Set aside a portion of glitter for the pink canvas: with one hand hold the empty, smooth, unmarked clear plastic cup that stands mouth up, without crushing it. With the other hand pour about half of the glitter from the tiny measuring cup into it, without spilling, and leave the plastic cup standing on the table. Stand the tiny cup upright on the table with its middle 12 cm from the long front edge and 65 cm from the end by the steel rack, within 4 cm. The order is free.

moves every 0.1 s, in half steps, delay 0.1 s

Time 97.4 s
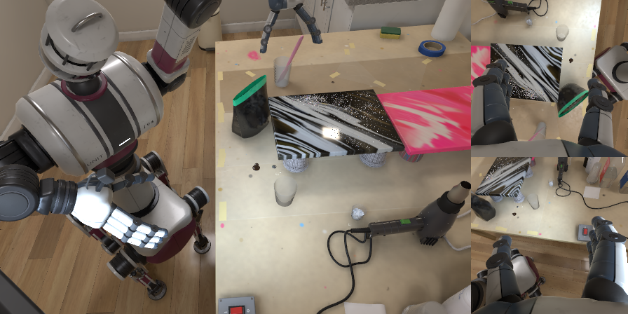C550 R448634332575562524526505404126t500425645i523574647m500574647r477574647e334609282 L531613447512588455401510494126t500576645i523426647m500426647r477426647e473565412

hold
E491490
E467466
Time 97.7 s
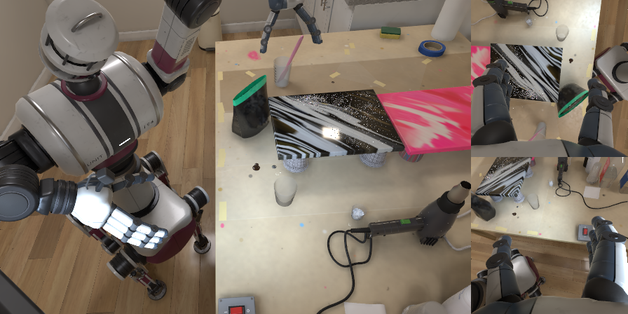C550 R448635332575562524526505404126t500425645i523574647m500574647r477574647e334609282 L531613447512588455401510494126t500576645i523426647m500426647r477426647e473565412

E435433
E404400
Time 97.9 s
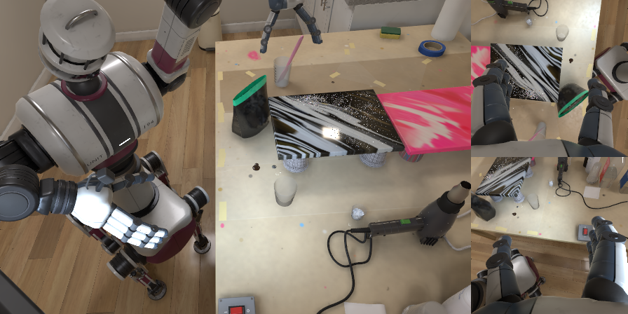C550 R448635332575562524526505404126t500425645i523574647m500574647r477574647e334609282 L531613447512588455401510494126t500576645i523426647m500426647r477426647e473565412

E384379
E378372
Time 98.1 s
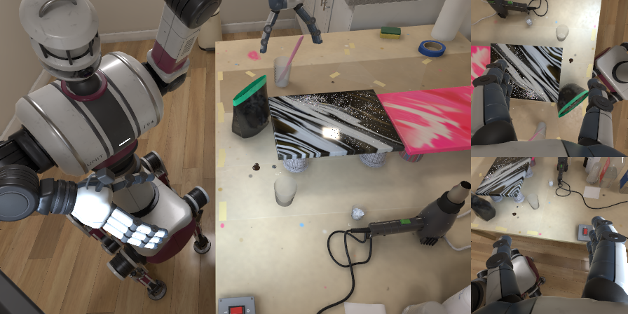C550 R448634332575562524526505404126t500425645i523574647m500574647r477574647e334609282 L531613447512588455401510494126t500576645i523426647m500426647r477426647e473565412

E387383
E412408
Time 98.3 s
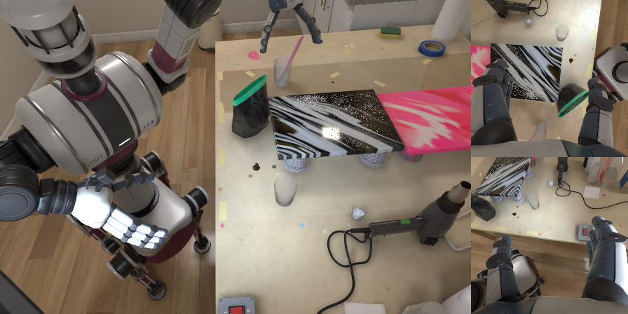C550 R448634332575562524526505404126t500425645i523574647m500574647r477574647e334609282 L531613447512588455401510494126t500576645i523426647m500426647r477426647e473565412

E446444
hold
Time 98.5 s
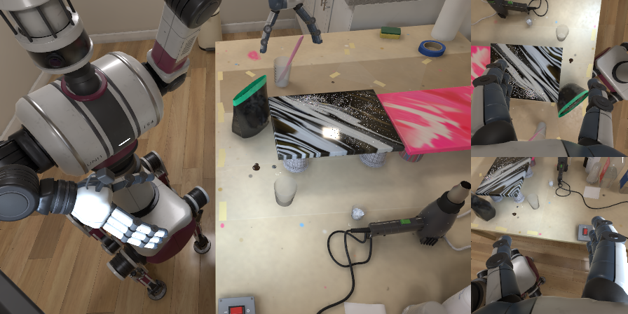C550 R448634332575562524526505404126t500425645i523574647m500574647r477574647e334609282 L531613447512588455401510494126t500576645i523426647m500426647r477426647e473565412

hold
L500500500
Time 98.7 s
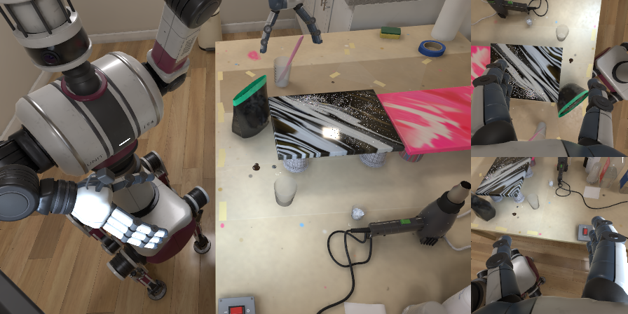C550 R448634332575562524526505404126t500425645i523574647m500574647r477574647e334609282 L531613447512588455401510494126t500576645i523426647m500426647r477426647e473565412

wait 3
E502501
E516511
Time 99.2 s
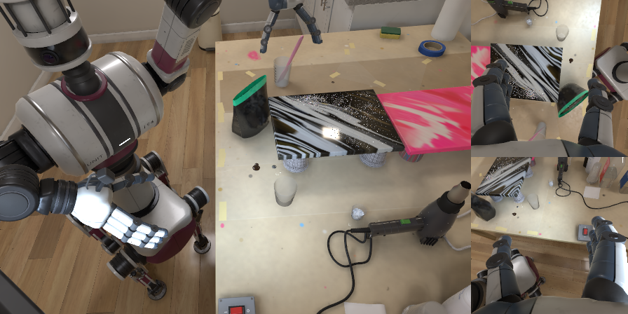C550 R448634332575562524527505404126t500425645i523574647m500574647r477574647e334609282 L531613447512588455401510494126t500576645i523426647m500426647r477426647e473565412

E543530
E577554
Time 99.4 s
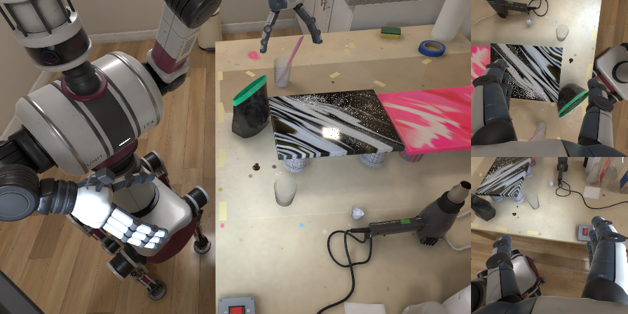C550 R448634332575562524527505404126t500425645i523574647m500574647r477574647e334609282 L531613447512588455401510494126t500576645i523426647m500426647r477426647e473565412

E608576
E631592
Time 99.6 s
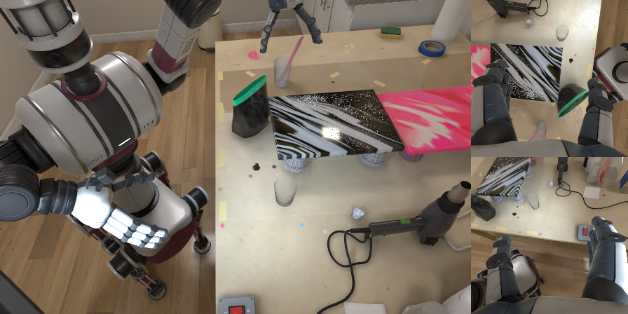C550 R448634332575562524527505404126t500425645i523574647m500574647r477574647e334609282 L531613447512588455401510494126t500576645i523426647m500426647r477426647e473565412

E642599
E640597
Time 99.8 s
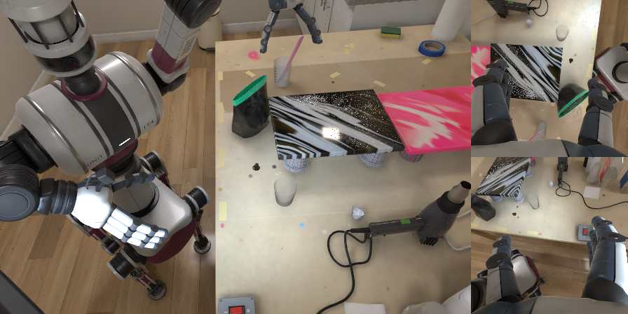C550 R448634332575562524527505404126t500425645i523574647m500574647r477574647e334609282 L531613447512588455401510494126t500576645i523426647m500426647r477426647e473565412

E625587
E598569
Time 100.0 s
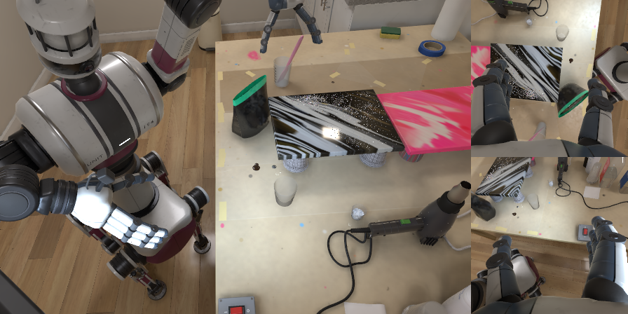C550 R448634332575562524527505404126t500425645i523574647m500574647r477574647e334609282 L531613447512588455401510494126t500576645i523426647m500426647r477426647e473565412

E563544
hold
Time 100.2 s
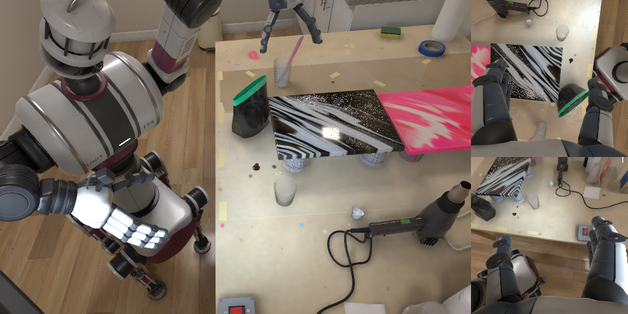C550 R448634332575562524527505404126t500425645i523574647m500574647r477574647e334609282 L531613447512588455401510494126t500576645i523426647m500426647r477426647e473565412

hold
hold
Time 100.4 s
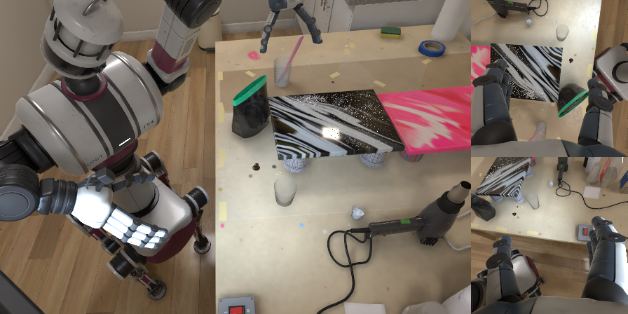C550 R448634332575562524527505404126t500425645i523574647m500574647r477574647e334609282 L531613447512588455401510494126t500576645i523426647m500426647r477426647e473565412

hold
hold
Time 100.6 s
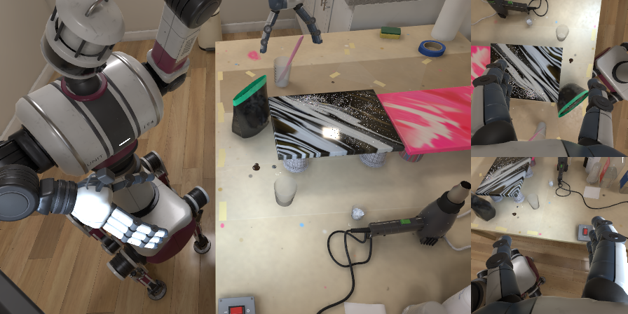C550 R448634332575562524526505404126t500425645i523574647m500574647r477574647e334609282 L531613447512588455401510494126t500576645i523426647m500426647r477426647e473565412

hold
R499520490497500497500t500501500i500499500m500499500r500499500 L510516492494502502500t500498500i500502500m500502500r500502500
R499544477494500494500t500510500i500490500m500490500r500490500 L522536484486506503500t500490500i500510500m500510500r500510500
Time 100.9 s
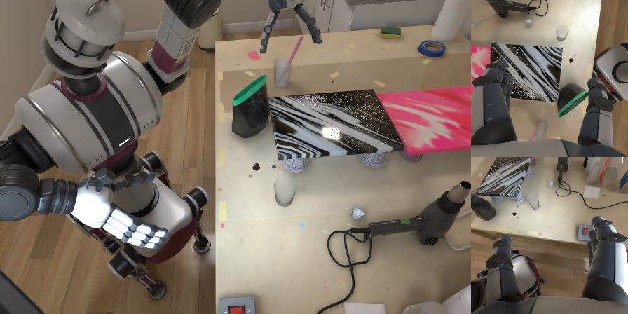C550 R448635332575561524527505404126t500425645i523574647m500574647r477574647e334609282 L531614447512588454401510494126t500576645i523426647m500426647r477426647e473565412

R499572465489498491500t500512500i500488500m500488500r500488500 L536558475476510504500t500488500i500512500m500512500r500512500
R498588454485498488500t500511499i500489499m500489499r500489499 L547572470470514506500t500489500i500511500m500511500r500511500
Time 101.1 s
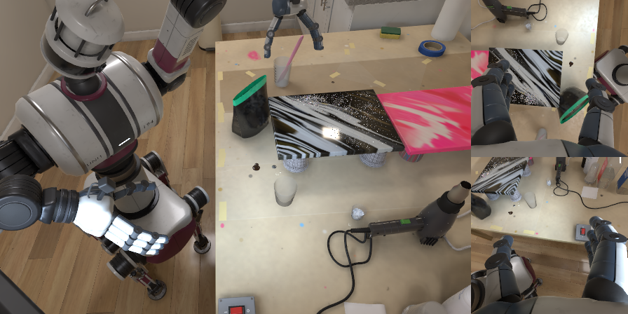C550 R448640329577560522527501404120t500430646i523567647m500567647r477567647e332612281 L534618445509585449400509496119t500570645i523433647m500433647r477433647e476565413

R497598453485498486500t500508499i500490499m500490499r500490499 L550578467468514506500t500492500i500511500m500511500r500511500
R498600450485500486500t500507500i500496500m500496500r500496500 L549580465468514504500t500493500i500511500m500511500r500511500
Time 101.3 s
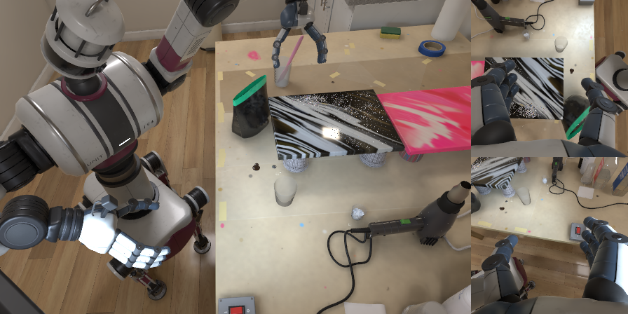C550 R448653322580557519528493404103t500438645i523559647m500559647r477559647e327620281 L540628440503578437400505502104t500562646i523441647m500441647r477441647e486569419

R498602450485500486500t500503500i500499500m500499500r500499500 L550582460469512502500t500494500i500511500m500511500r500511500
R501602453485500486500t500502502i500496501m500496501r500496501 L549582458473508501500t500494500i500511500m500511500r500511500
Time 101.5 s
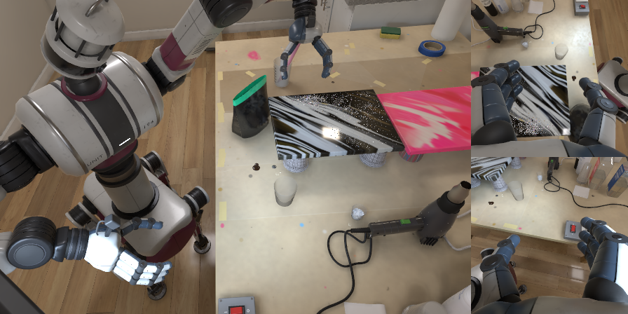C550 R448661318582554517528488405099t500440645i523557647m500557647r477557647e326623281 L544634437499572430400504506095t500560646i523447647m500447647r477447647e489570421

R508604461485498488500t500498499i500498500m500498500r500498500 L545580451478504497500t500493499i500511500m500511500r500511500
R516604473490498489500t500503499i500498500m500498500r500498500 L541578446482500491500t500492499i500511500m500511500r500511500
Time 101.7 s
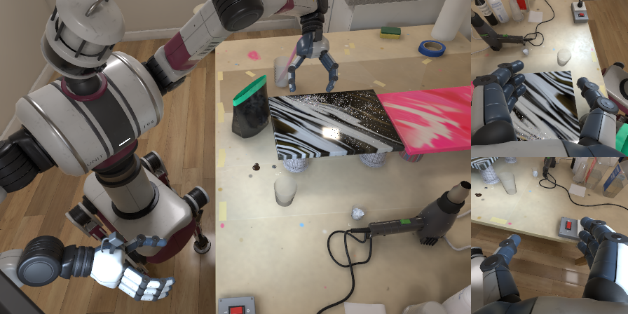C550 R449674313585550514527480406097t500440646i523555647m500555647r477555647e324630281 L550645431497564423400505508083t500556646i523455647m500455647r477455647e498577425

R533598497496500489500t500510500i500496500m500496500r500496500 L539574439487494487500t500491500i500505500m500505500r500505500
R549588522501500491500t500503500i500500499m500500499r500500499e560582484 L535572436492490484500t500490500i500504500m500504500r500504500
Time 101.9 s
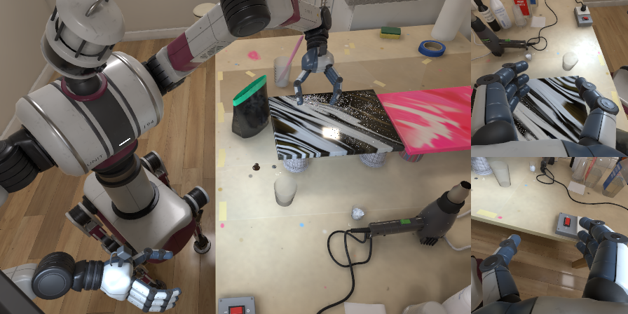C550 R450682312587548514527478406096t500442645i523555647m500555647r477555647e325633281 L553651426499560420401508508075t500552645i523459647m500459647r477459647e500579425

R564566546509500495500t500506500i500497500m500497500r500497500 L531568429497484480500t500490500
R571542563514500497500t500498499i500502500m500502500r500502500 L526566426501480478500t500499500
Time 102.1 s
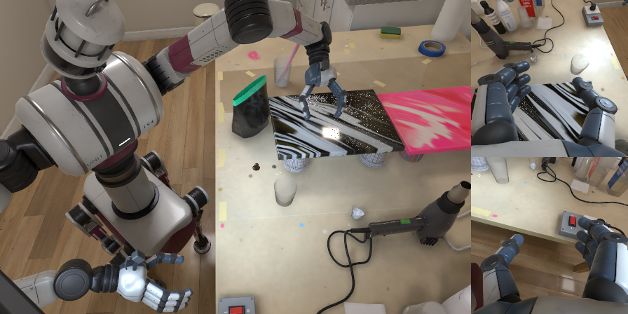C550 R458693316588545516527480406090t500446646i523553646m500553646r477553646e336645278 L558660417508558419401516502067t500545645i523461647m500461647r477461647e502584420

R574520577518502498500 L523564423506476479500t500491499i500507499m500507499r500507499
R574510583519502500500 L522562421506472481500t500496500i500501500m500501500r500501500
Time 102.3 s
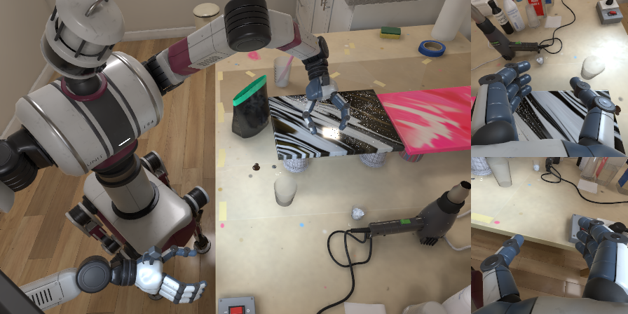C550 R463695322588544518528484405090t500446645i523554647m500554647r477554647e341648278 L560665412516558420402522496065t500544645i523462647m500462647r477462647e501585417

R575504585520502502500e602558508 L522560421506468487500t500490499i500504500m500504500r500504500
R573502585517500501500t500499500e601556517 L523558423505464496500t500499500i500497500m500497500r500497500
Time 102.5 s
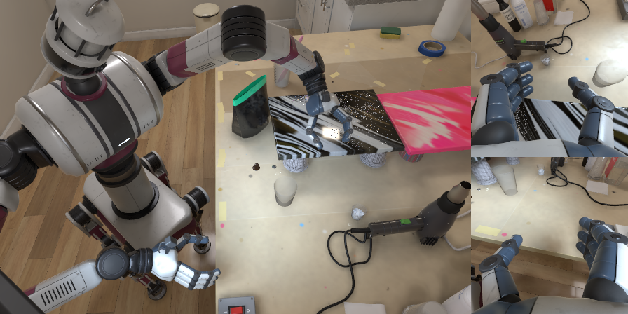C550 R473696333588543521527492404093t500444645i523555647m500555647r477555647e356657278 L563673401530558425405528484058t500539645i523464647m500464647r477464647e498588407

R571502586515500499500e599556524 L521554430501464504500
R571500586512502498500e597554533 L518546439499464509500
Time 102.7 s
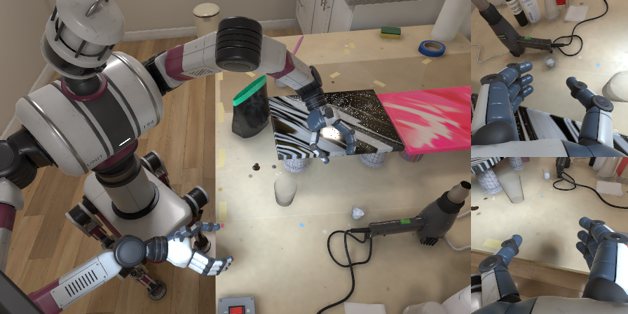C550 R480697342588542524527498404094t500444645i523555647m500555647r477555647e366663281 L566678394539559429408527473058t500538645i523463647m500463647r477463647e495591401

R571500588509502497500e596554542 L516540448498466513500i500499500m500499500r500499500
R571496588509502495500e593552551 L514532453497468518500
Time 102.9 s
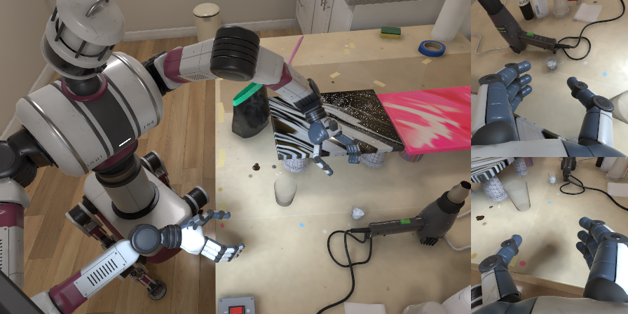C550 R488697351588540525527501404094t500443645i523555647m500555647r477555647e377668285 L568683388544561434411523461060t500539645i523462647m500462647r477462647e493592397

R569496587506504494500e589552559 L513530458496470518500
R569494587501504491500e587548566 L514528460494470519500
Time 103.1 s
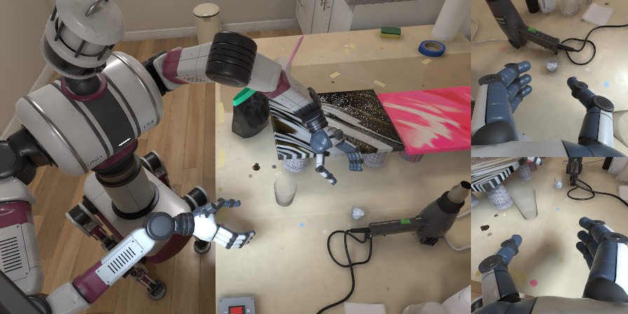C550 R494696358589538525526503404094t500443645i523555647m500555647r477555647e381671288 L569685385546562437413517454060t500539645i523462647m500462647r477462647e492593396

R570494589499504490500e585544573 L514530460494470521500
R566492585499504490500e578538575 L513526462496472518500
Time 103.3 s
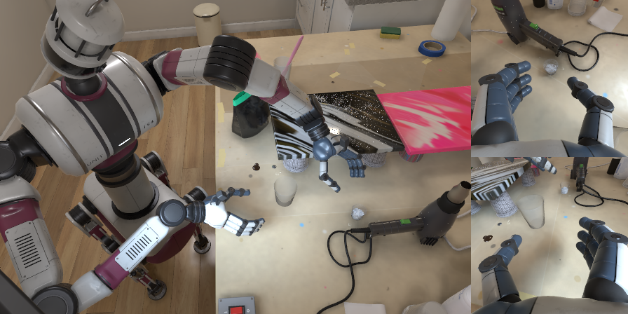C550 R501696367590536524525502403094t500443645i523555647m500555647r477555647e391676294 L570688381548564440418510444060t500539645i523462647m500462647r477462647e491594394

R553492571497504492500e562528566 L511522469497476516500e499500498
R538494551498502494500 L508516479497482511500e504496507
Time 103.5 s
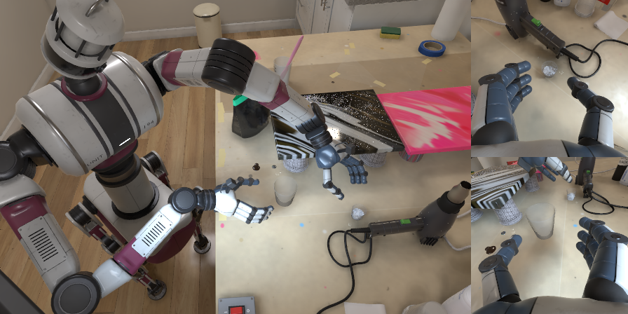C550 R507695376592533523524501403094t500443645i523555647m500555647r477555647e399680302 L572691377549567444423504436060t500540645i523462647m500462647r477462647e490595393

R521496527 L504508488e504496507
hold
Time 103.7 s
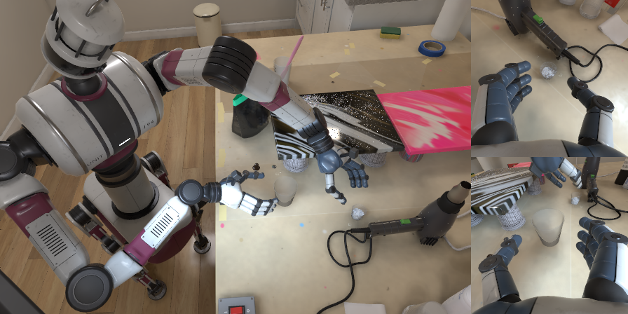C550 R511695381592531522524500403094t500443645i523555647m500555647r477555647e405682308 L572693375550568447427500432060t500540645i523462647m500462647r477462647e491595394

R500500500 L499498498500500500500
hold
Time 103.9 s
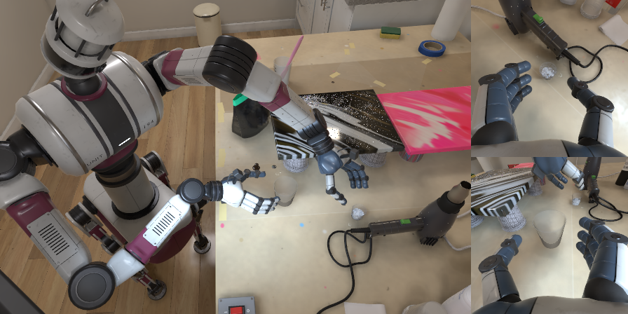C550 R511695381592531522523500403094t500443645i523555647m500555647r477555647e405682309 L572693375550568447427500432060t500540645i523462647m500462647r477462647e491595394

hold
R511510503t500502500 L506514494t500497500i500501500m500501500r500501500
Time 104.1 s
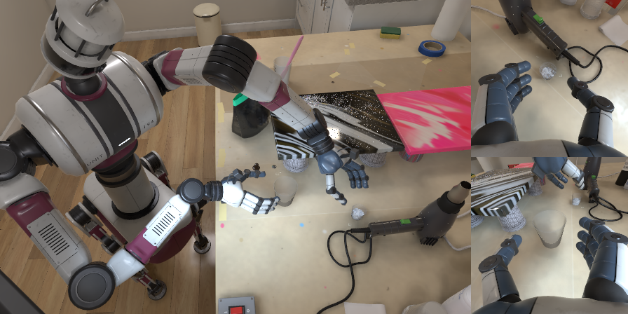C550 R511695381592531522523500403094t500443645i523555647m500555647r477555647e405682309 L572693375550568447427500432060t500540645i523462647m500462647r477462647e491595394

R523524505t500509500i500496500m500496500r500496500 L513528487t500491499i500504500m500504500r500504500
R537538509t500504500i500497500m500497500r500497500 L521546480t500496500i500502500m500502500r500502500
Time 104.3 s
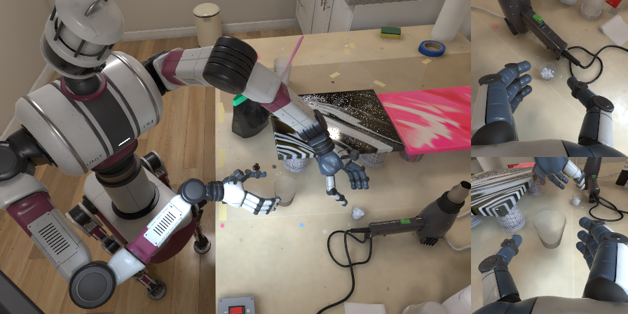C550 R513697382592531522524500403091t500445645i523554647m500554647r477554647e406683310 L574695374550568447427500432056t500537645i523463647m500463647r477463647e492597393

R545544508t500506500i500497500m500497500r500497500 L526552477t500490498i500506499m500506499r500506499
R546538510t500515500i500492500m500492500r500492500 L524552477t500503500i500501500m500501500r500501500
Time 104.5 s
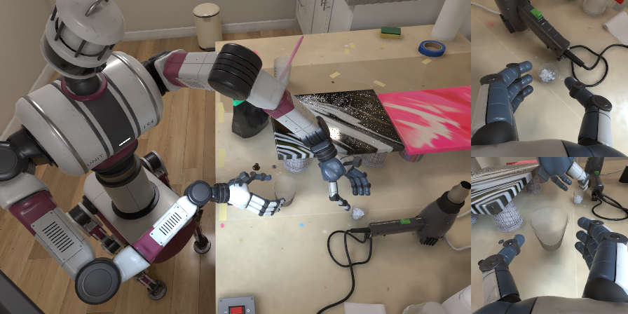C550 R518702382592531522524500403086t500448645i523552647m500552647r477552647e408684314 L576701371550568447427500432051t500534645i523465646m500465646r477465646e495602393

R541528510t500499500i500499500m500499500r500499500 L520542479i500499500m500499500r500499500e514546491
R532518508t500508500i500493500m500493500r500493500 L514530485
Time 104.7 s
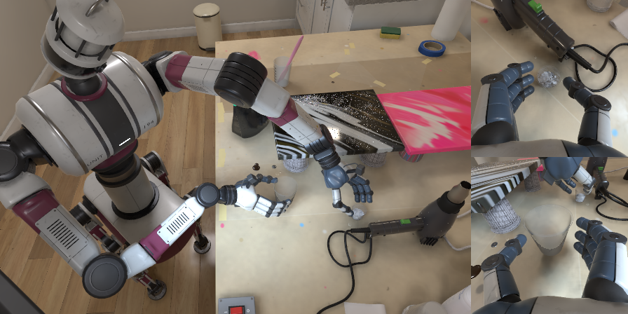C550 R523705383592531522523500403076t500455645i523548647m500548647r477548647e410685317 L579706369550568446427500432051t500534644i523466646m500466646r477466646e497607393

R521512506t500493500i500502500m500502500r500502500 L508520491i500499500
R511506503t500495500 L503510497
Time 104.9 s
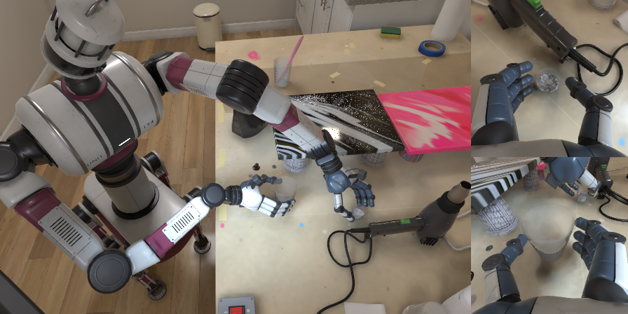C550 R525706384592531522524500403075t500454645i523547647m500547647r477547647e411685318 L579708368550568447427500432054t500536645i523465646m500465646r477465646e497608392

L501502497
hold
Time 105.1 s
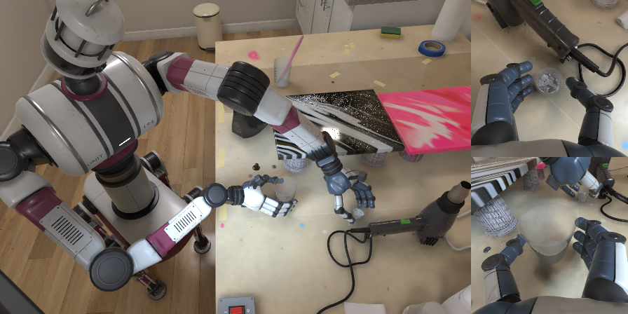C550 R526706384592531522524500403083t500449645i523550647m500550647r477550647e412685319 L580708368550568447427500432055t500537645i523465646m500464646r477464646e497610392

hold
Rt500505500i500496500m500496500r500496500 Lt500496500i500504500m500504500r500504500
Rt500513500i500488500m500488500r500488500 Lt500489500i500511500m500511500r500511500
Lt500497500i500501500m500501500r500501500
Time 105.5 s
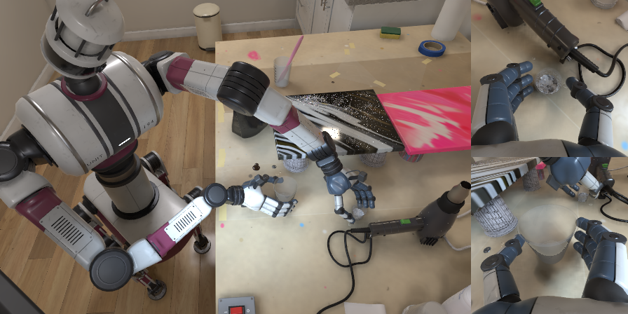C550 R526706384592531522523500403080t500451645i523548647m500548647r477548647e412685319 L580708368550568447427500432052t500536645i523466646m500466646r477466646e497610392

Ri500488500m500488500r500488500 Lt500498500i500502500m500502500r500502500
Ri500495500m500495500r500495500 Lt500495500i500505500m500505500r500505500
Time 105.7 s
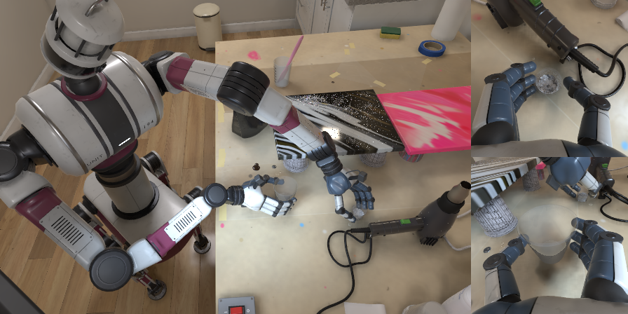C550 R526706384592531522523500403063t500459645i523540647m500540647r477540647e412685319 L580708368550568447427500432044t500532645i523470646m500470646r477470646e497610392

Rt500498500i500501500m500495500r500495500 Lt500495500i500505500m500505500r500505500
Rt500501500i500499500m500499500r500499500 Li500505500m500505500r500505500
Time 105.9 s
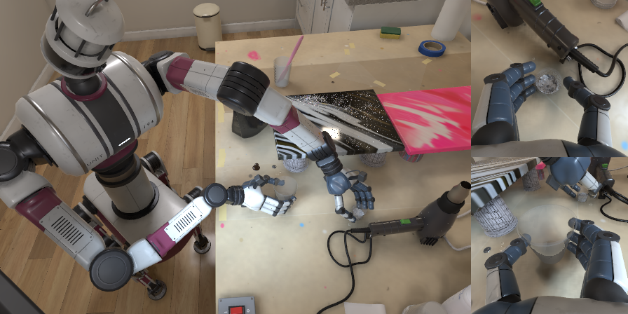C550 R526706384592531522523500403060t500459645i523538647m500537647r477536647e412685319 L580708368550568447427500432043t500531645i523471646m500470646r477470646e497610392

Rt500504500i500498500 Li500501500m500501500r500501500
Lt500497500i500501500m500501500r500501500
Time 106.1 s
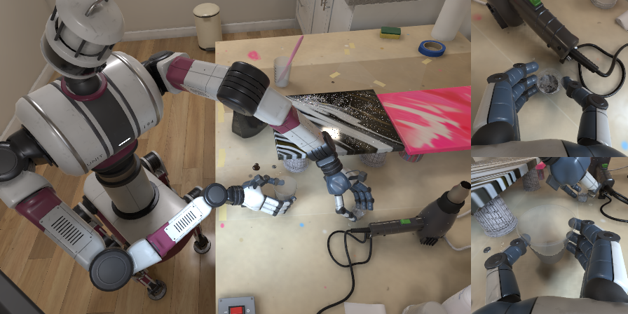C550 R526706384592531522523500403060t500458645i523538647m500536647r477535647e412685319 L580708368550568447427500432037t500528645i523475646m500474647r477474646e497610392

Rt500505499r500499499 Li500501500m500502500r500501500
Ri500497500m500498500r500499500
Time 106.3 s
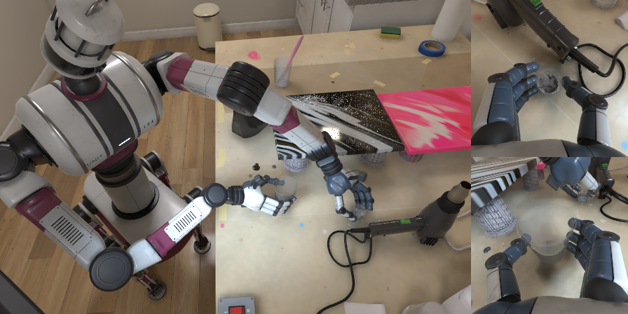C550 R526706384592531522523500403060t500460646i523538647m500537647r477535647e412685319 L580708368550568447427500432036t500527645i523475646m500473647r477475646e497610392

Lt500497499i500501500m500503499r500501500
Li500501500m500504499r500501500
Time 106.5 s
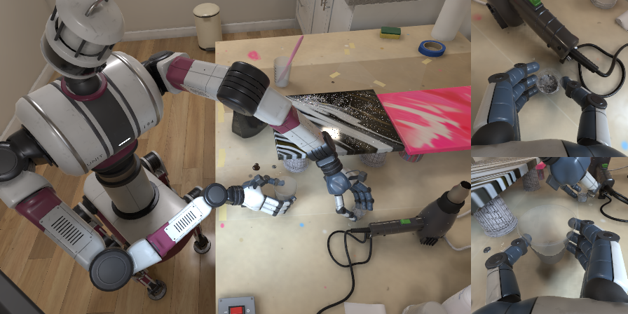C550 R526706384592531522523500403059t500460645i523538647m500537647r477535647e412685319 L580708368550568447427500432036t500527645i523476646m500473647r477475646e497610392

Rt500503500r500498500 Li500501500r500501500
L500492500500502500500
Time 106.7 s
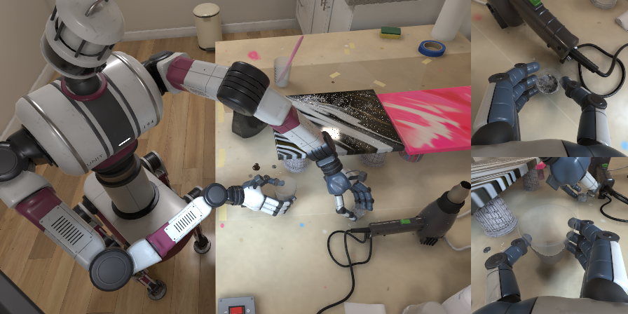C550 R526706384592531522523500403059t500461645i523538647m500536647r477535647e412685319 L580708368550568447427500432035t500526645i523476646m500474647r477476646e497610392

R500498500 L499478503501504497500
R500494500 L495460504503510495500
